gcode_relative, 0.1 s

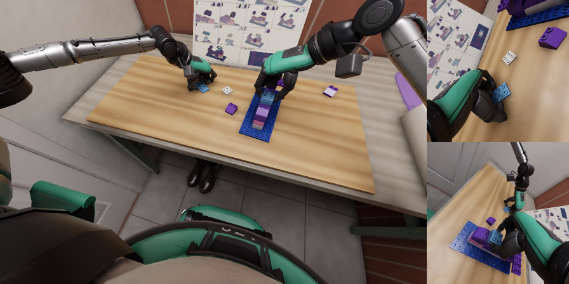R 476 -34 115, 2 3 -100, 16 99 3, 15, tips 15 26 124, 15 66 125, 6 45 63, -10 43 56, -22 41 51. L 583 201 12, 4 12 -99, -72 69 5, 25, tips 17 -19 106, 16 -74 107, 7 -44 74, -10 -40 66, -21 -39 60. Base. Camera 140 20 420, 46 16 -87, 25 -97 -4

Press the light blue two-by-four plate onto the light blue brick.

T1 G91 G1 X0.0 Y0.0 Z0.0 A0.0 B0.0 C0.0 S0.0
T2 G91 G1 X0.0 Y0.0 Z0.0 A0.0 B0.0 C0.0 S25.3
